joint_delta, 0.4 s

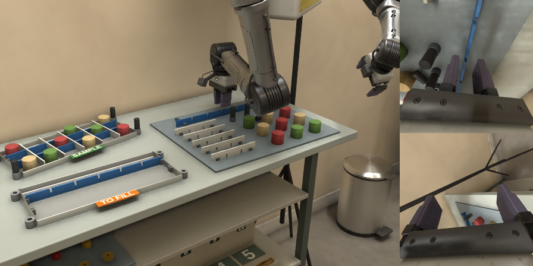R joints -62 34 -77 108 -75 -114 57, -250 -231 159, 37 -62 -69, -49 50 -71, 94. L joints -14 -8 -48 106 -16 -102 102, 206 -68 62, 0 0 -100, 85 -52 0, 26. Torso joints 562. Base. Camera -386 1356 644, 39 -82 -42, -90 -43 0

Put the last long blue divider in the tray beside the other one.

L497504505482505528502488 B500500500
